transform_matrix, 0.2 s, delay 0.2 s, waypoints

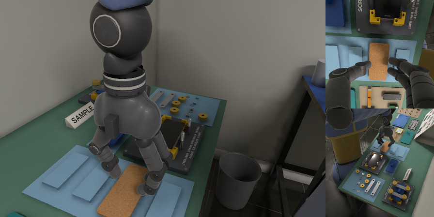R 384 246 849, 0 -1 -100, -77 -64 0, 43, tips 0 -33 176, 15 32 178, -15 32 178. Camera 114 342 1157, 75 -44 -50, -49 -87 4
matrix: 0.639 -0.770 -0.001 0.384 -0.769 -0.639 -0.005 0.246 0.003 0.004 -1.000 0.849; gripper: 0.043; thumb: 0.000 -0.033 0.176; index: 0.015 0.032 0.178; middle: -0.015 0.032 0.178

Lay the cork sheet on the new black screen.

matrix: 0.635 -0.773 -0.002 0.380 -0.773 -0.635 -0.004 0.252 0.001 0.004 -1.000 0.847; gripper: 0.044; thumb: 0.000 -0.033 0.177
